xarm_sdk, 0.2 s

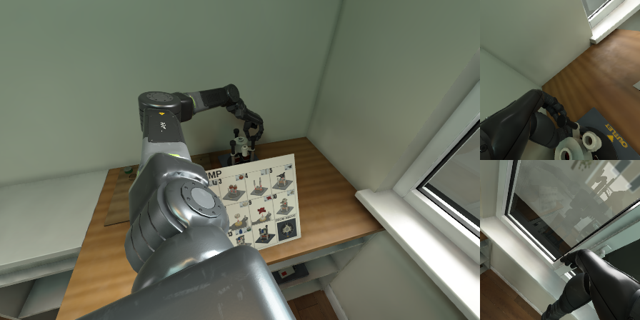R 442 -210 1308, 0 0 -100, 100 0 0, 96, tips 15 -12 123, 21 106 124, 4 106 125, -13 107 122, -28 104 102. L 376 693 1008, 1 1 -100, -99 17 0, 16, tips 19 -30 124, 24 -63 126, 5 -60 125, -10 -43 56, -22 -41 51. Base. Head 65 41. Camera 28 80 1483, 32 69 -66, 91 -42 0
right.set_servo_cartesian([442.4, -210.5, 1308.1, -179.9, 0.1, 90.0])
right.set_gripper_position(850)
right.move_thumb(15.0, -12.0, 123.1)
right.move_index(21.1, 105.6, 124.2)
right.move_middle(4.0, 106.3, 125.3)
right.move_ring(-12.5, 106.7, 121.6)
right.move_little(-28.1, 104.4, 102.2)
left.set_servo_cartesian([375.7, 692.6, 1008.0, -179.7, 0.4, -99.6])
left.set_gripper_position(145)
left.move_thumb(18.9, -30.3, 123.8)
left.move_index(23.9, -63.0, 126.2)
left.move_middle(5.0, -60.2, 124.9)
left.move_ring(-10.4, -42.7, 55.6)
left.move_little(-21.9, -41.5, 51.1)
base.move(0.0, 0.0, 0.0)
head.move(65.1, 40.8)

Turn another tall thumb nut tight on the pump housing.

right.set_servo_cartesian([442.0, -210.5, 1308.2, -179.9, 0.1, 90.0])
left.set_servo_cartesian([375.2, 691.0, 1008.4, -179.9, -0.1, -105.1])
left.set_gripper_position(15)
left.move_thumb(14.9, -56.2, 113.8)
left.move_index(21.2, -45.4, 120.0)
left.move_middle(5.9, -49.2, 119.8)
left.move_ring(-10.6, -43.0, 55.2)
left.move_little(-21.4, -41.3, 51.6)
base.move(-0.1, -0.2, 0.0)
